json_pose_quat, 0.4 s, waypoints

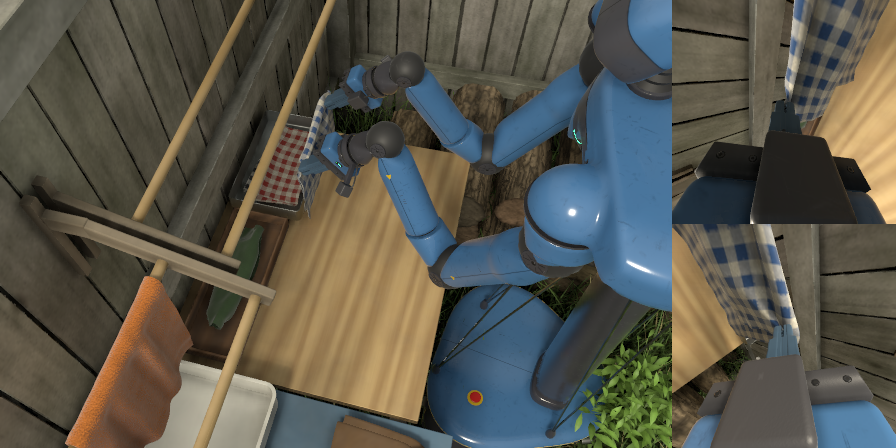R 631 -103 318, 77 11 -63, 62 9 78, 2. L 602 92 319, 77 11 -63, -62 -9 -78, 2. Base. Camera 152 812 1423, 25 -47 -85, -91 -41 -5
{"right": {"position": [0.631, -0.103, 0.318], "rotation": [0.282, 0.591, 0.682, 0.325], "gripper": 0.002}, "left": {"position": [0.602, 0.092, 0.319], "rotation": [0.325, -0.681, 0.592, -0.282], "gripper": 0.002}, "base": [0.000, 0.000, 0.000]}

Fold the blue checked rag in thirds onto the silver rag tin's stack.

{"right": {"position": [0.658, -0.133, 0.322], "rotation": [0.267, 0.601, 0.688, 0.306], "gripper": 0.000}, "left": {"position": [0.631, 0.062, 0.322], "rotation": [0.336, -0.677, 0.587, -0.291], "gripper": 0.000}}
